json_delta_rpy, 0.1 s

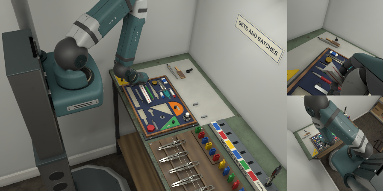R 377 170 899, -3 31 -95, 100 0 -3, 0, tips 18 39 105, 19 53 107, 7 45 63. Base. Camera -33 -840 1893, 29 66 -70, 93 -38 3

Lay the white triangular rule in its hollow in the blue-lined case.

{"arm": {"position": {"x": -10.8, "y": 0.9, "z": -5.6}, "rotation": {"roll": 0.2, "pitch": 0.2, "yaw": 0.6}}}
